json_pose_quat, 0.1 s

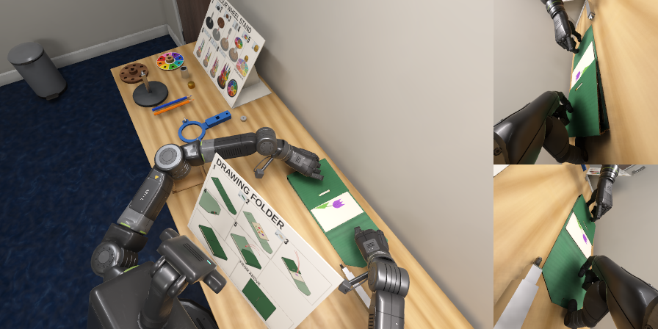R 739 -225 2, 43 -17 -89, 42 91 3, 29, tips 15 17 106, 16 78 108, 6 43 74, -10 40 66, -21 39 60. L 802 73 7, 53 -9 -85, -16 96 -20, 30, tips 16 -16 107, 16 -78 108, 6 -44 75, -10 -40 66, -21 -39 60. Base. Camera 296 -208 885, 34 43 -84, 76 -64 -2
{"right": {"position": [0.739, -0.225, 0.002], "rotation": [0.233, 0.210, 0.949, -0.038], "gripper": 0.029, "thumb": [0.015, 0.017, 0.106], "index": [0.016, 0.078, 0.108], "middle": [0.006, 0.043, 0.074], "ring": [-0.010, 0.040, 0.066], "little": [-0.021, 0.039, 0.060]}, "left": {"position": [0.802, 0.073, 0.007], "rotation": [0.267, -0.108, 0.954, -0.077], "gripper": 0.030, "thumb": [0.016, -0.016, 0.107], "index": [0.016, -0.078, 0.108], "middle": [0.006, -0.044, 0.075], "ring": [-0.010, -0.040, 0.066], "little": [-0.021, -0.039, 0.060]}, "base": [0.000, 0.000, 0.000]}

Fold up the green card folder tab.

{"right": {"position": [0.740, -0.225, -0.003], "rotation": [0.238, 0.215, 0.947, -0.017], "gripper": 0.030, "thumb": [0.017, 0.015, 0.106], "index": [0.016, 0.077, 0.108], "middle": [0.006, 0.044, 0.074], "ring": [-0.010, 0.040, 0.067], "little": [-0.021, 0.039, 0.059]}, "left": {"position": [0.802, 0.073, -0.002], "rotation": [0.264, -0.105, 0.956, -0.068], "gripper": 0.029, "thumb": [0.017, -0.016, 0.107], "index": [0.017, -0.077, 0.109], "ring": [-0.010, -0.041, 0.066], "little": [-0.020, -0.039, 0.060]}}
